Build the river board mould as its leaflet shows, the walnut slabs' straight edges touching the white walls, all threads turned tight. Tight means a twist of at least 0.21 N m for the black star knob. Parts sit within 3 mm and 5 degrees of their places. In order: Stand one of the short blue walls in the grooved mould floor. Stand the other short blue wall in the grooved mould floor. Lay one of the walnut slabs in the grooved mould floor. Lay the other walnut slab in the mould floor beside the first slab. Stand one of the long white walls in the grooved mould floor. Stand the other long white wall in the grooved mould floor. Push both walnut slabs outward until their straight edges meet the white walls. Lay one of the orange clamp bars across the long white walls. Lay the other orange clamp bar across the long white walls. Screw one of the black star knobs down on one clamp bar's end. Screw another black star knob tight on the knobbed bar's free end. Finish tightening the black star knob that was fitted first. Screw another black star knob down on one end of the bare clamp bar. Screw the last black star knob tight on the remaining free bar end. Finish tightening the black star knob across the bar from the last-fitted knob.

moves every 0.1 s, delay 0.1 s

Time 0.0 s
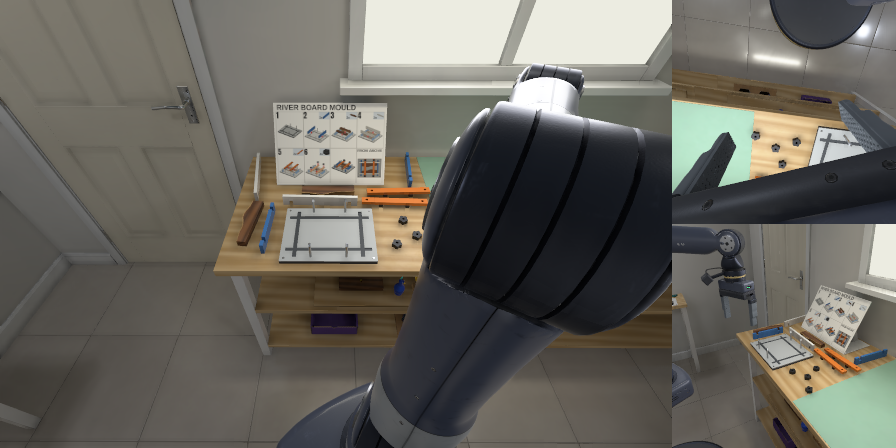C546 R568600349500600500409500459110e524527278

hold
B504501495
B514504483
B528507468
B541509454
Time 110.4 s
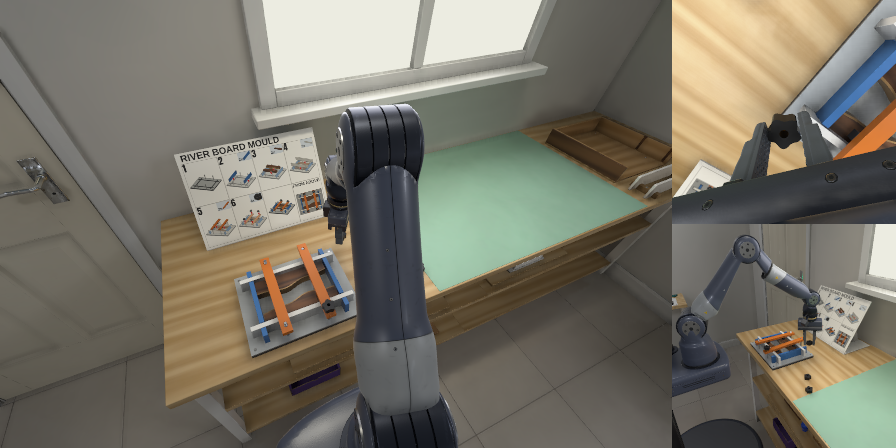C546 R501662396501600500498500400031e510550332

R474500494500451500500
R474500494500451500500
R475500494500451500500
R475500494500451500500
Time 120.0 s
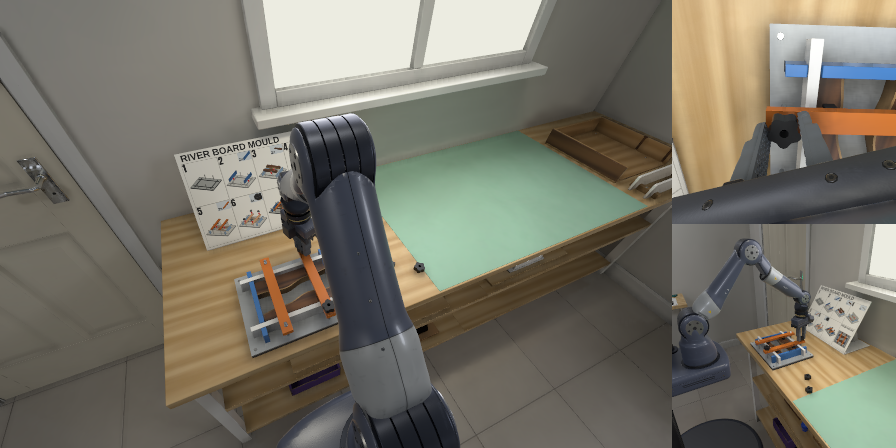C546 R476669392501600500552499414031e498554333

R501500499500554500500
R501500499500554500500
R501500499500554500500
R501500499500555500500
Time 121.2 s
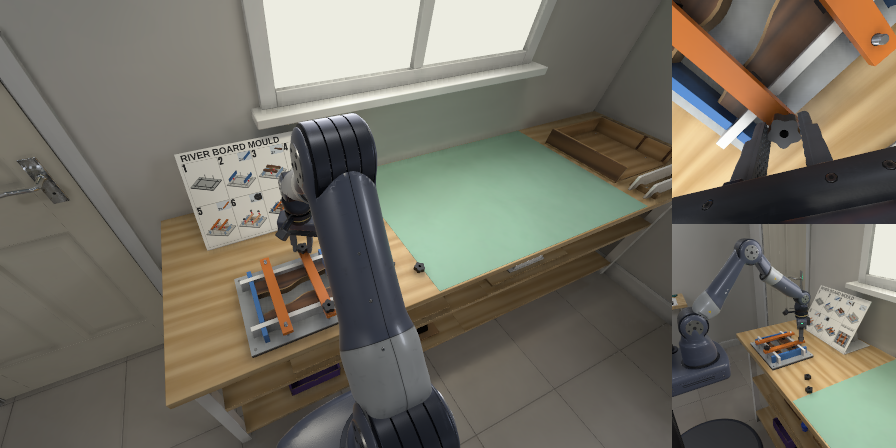C546 R476669392500600500408500540031e498554333

R501500500500554500500
R501500500500554500500
R501500500500554500500
R501500500500553500500
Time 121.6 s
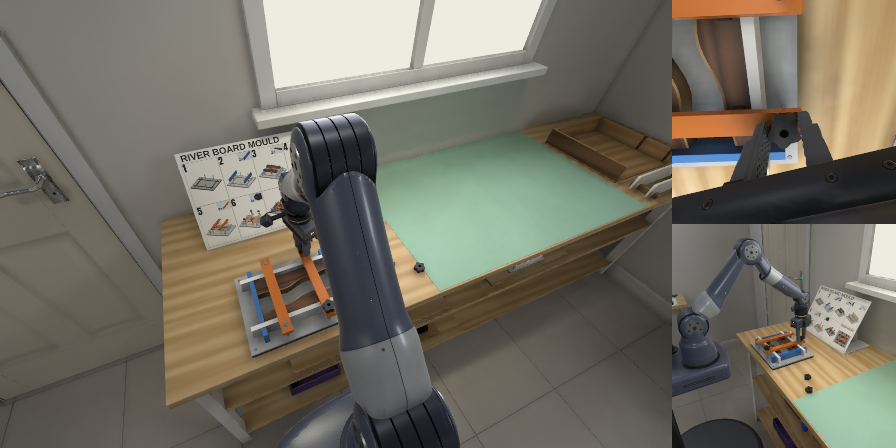C546 R476669392500600501457499590031e498554333

R501500500500554500500
R501500499500554500500
R501500499500553500500
R501500499500550500500
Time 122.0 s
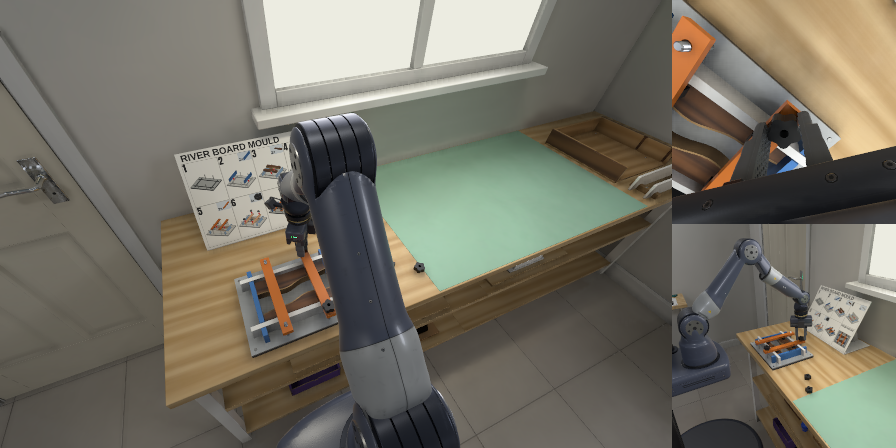C546 R476669392500600501544499590031e498554332

R501500499500544500500
R501500499500532501500
R501500499500515501500
hold
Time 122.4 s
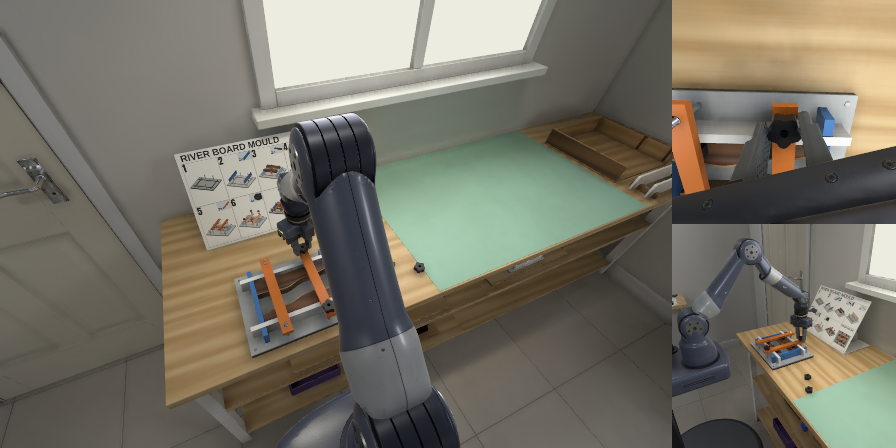C546 R476669392500600501580499561031e498554332

hold
R501500499500500500510
R501500499499500500508
hold
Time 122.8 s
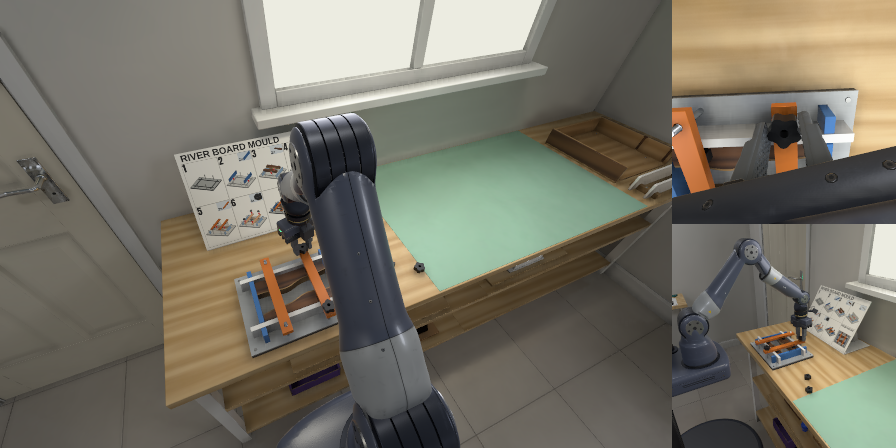C546 R476670391500600501580499560036e498554333

hold
R500499500501497500500
R500499500501484500500
R501499500500468500500
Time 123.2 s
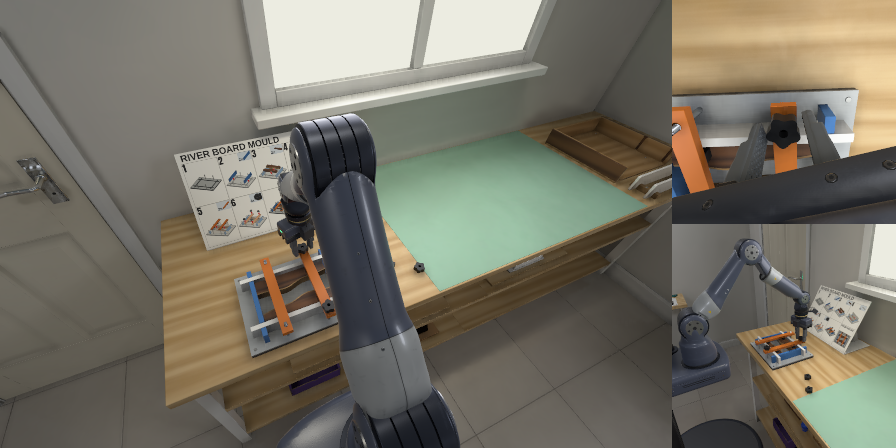C546 R476670392501600501577499564039e498554333

R501499499500457500500
R501499499500450501500
R500499499500447501500
R500499500500446500500
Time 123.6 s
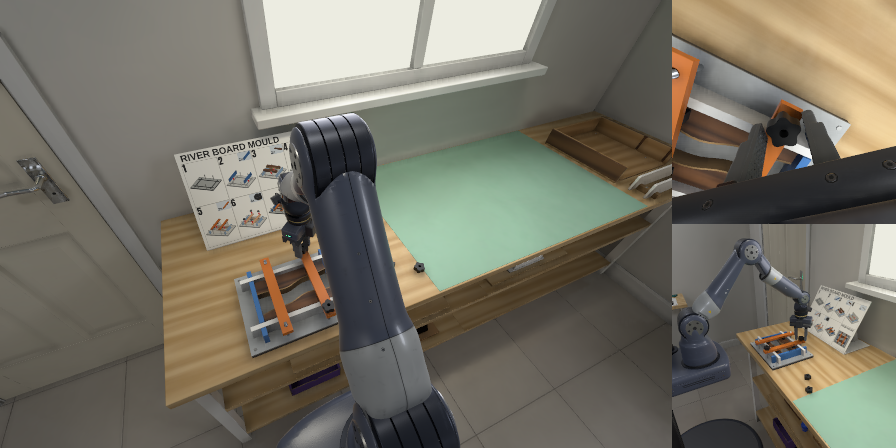C546 R476670392500600500521500598039e498554333

R500499500501446500500
R501499499501446500500
R501499499500446500500
R501499499500446500500
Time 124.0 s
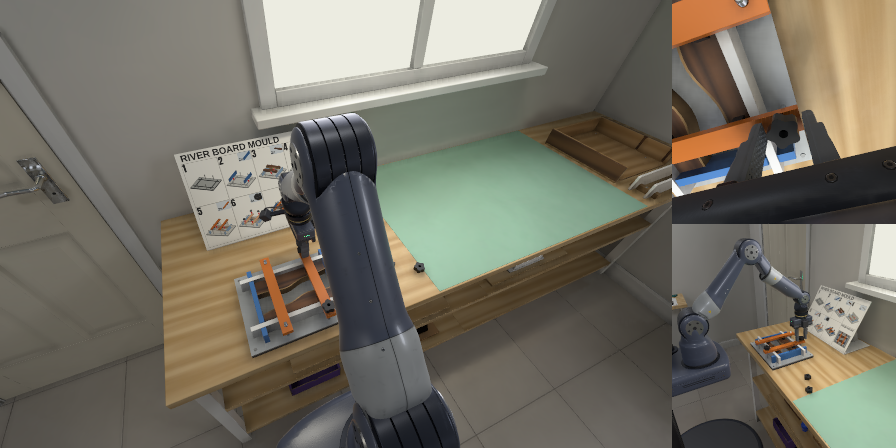C546 R476669392499600500435499576039e498554333

R501499499500447500500
R501499499500447500500
R500500500500446500500
R500500500500445500500
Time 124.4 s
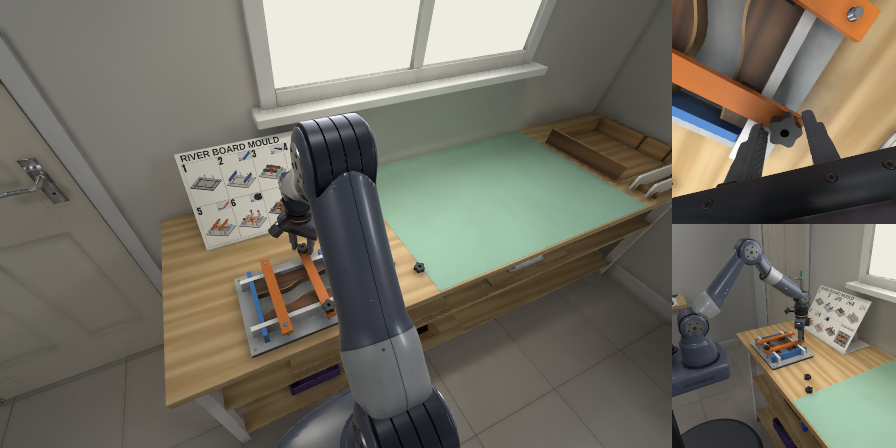C546 R476669391499600500401500517039e498554333

R501499499500445500500
R501499499500446500500
R501499499500446500500
R501499499500446500500
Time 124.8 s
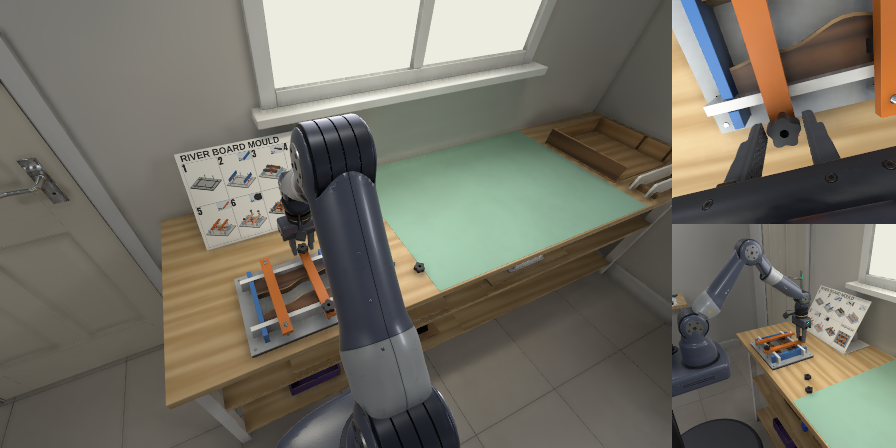C546 R476669391500600499426500432039e498554333

R501499499500446501500
R500499500500446501500
R500500500501446500500
R501500499501446500500
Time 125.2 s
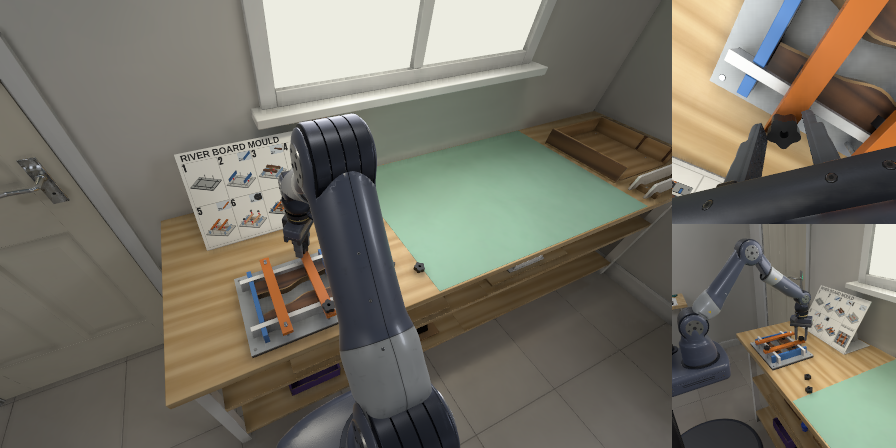C546 R476670392500600499499499400039e498554333

R501499499500446500500
R501499500500447500500
R500499499500453500500
R500499499501461500500
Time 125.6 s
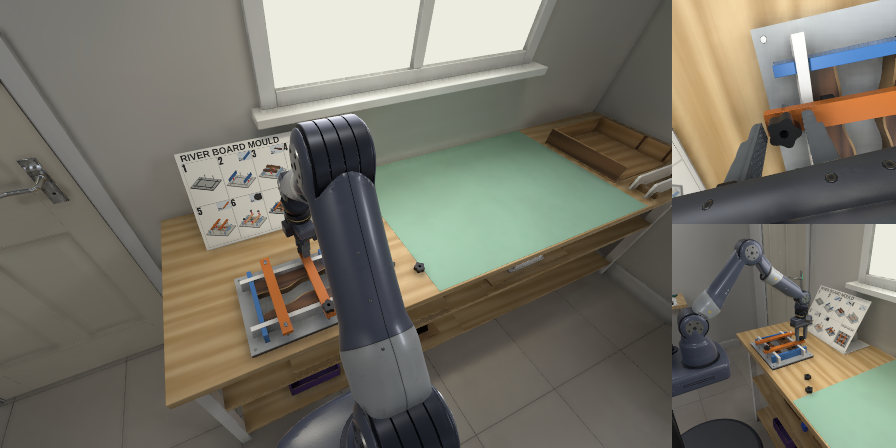C546 R476669391501600499568499427039e498554333

R501499499501476500500
hold
hold
R500499500500500500461
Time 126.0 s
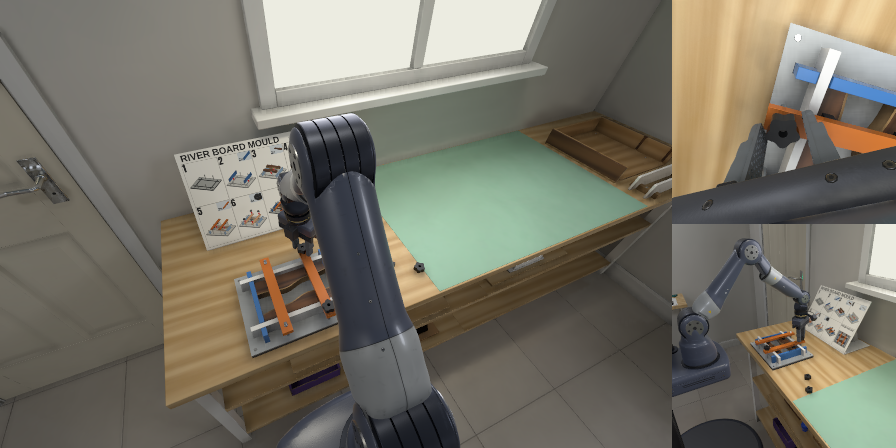C546 R476669391501600500582499443039e498554332

hold
hold
R501500499
R501500499500503501500
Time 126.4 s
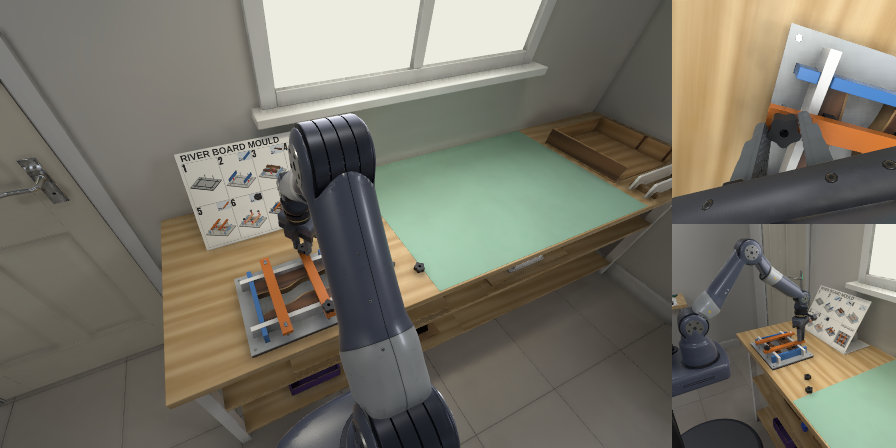C546 R476669392501600500582499443031e498554333

R501500499500517501500
R501500499500532500500
R501500499500544500500
R501500499500550500500
